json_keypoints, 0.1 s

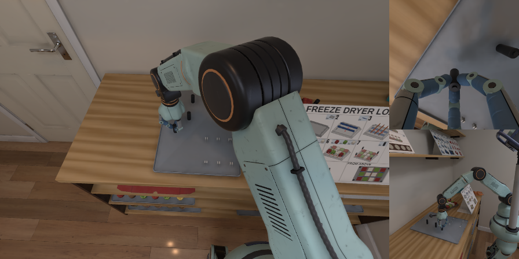R 457 372 78, 1 0 -100, 25 -97 0, 11, tips 0 -12 145, 12 7 146, -12 7 146. Base. Camera 39 222 698, 55 9 -83, 16 -99 0
{"arm": {"points": [455.6, 372.4, 198.5, 453.1, 387.2, 78.4, 460.9, 357.6, 78.5], "thumb": [0.0, -12.4, 145.3], "index": [12.0, 6.6, 145.6], "middle": [-11.8, 7.3, 145.8]}, "base": [0.0, 0.0, 0.000]}

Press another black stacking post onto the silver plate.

{"arm": {"points": [463.5, 354.5, 236.5, 459.3, 380.8, 116.4, 470.7, 328.1, 116.6], "thumb": [0.0, 17.7, 124.0], "index": [-24.8, -14.3, 111.0], "middle": [25.2, -14.7, 110.4]}, "base": [0.0, -0.1, 0.000]}
